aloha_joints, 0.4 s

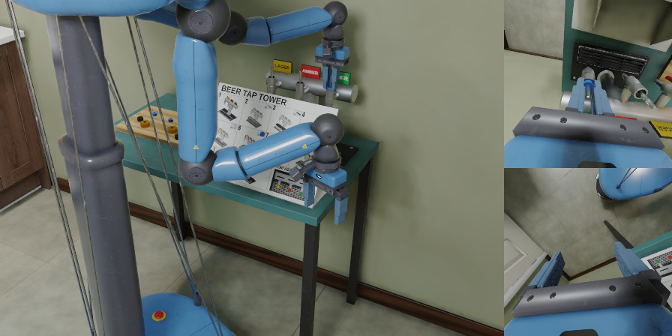R joints 41 -10 125 0 -113 -42, 290 -401 152, 1 -1 -100, 0 100 -1, 94. L joints -24 59 40 0 -99 45, 674 -52 278, 0 0 -100, -35 94 0, 17. Torso joints 736. Base. Camera -616 -1202 969, 55 66 -50, 76 -64 -1
[-0.422, 1.036, 0.696, 0.002, -1.729, 0.780, 0.18, 0.724, -0.181, 2.179, 0.001, -1.979, -0.724, 1.00, 0.736, 0.000, 0.000, 0.000]

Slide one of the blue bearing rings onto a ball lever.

[-0.423, 1.038, 0.692, 0.002, -1.727, 0.780, 0.34, 0.724, -0.181, 2.179, 0.001, -1.979, -0.725, 1.00, 0.737, 0.000, 0.000, 0.000]
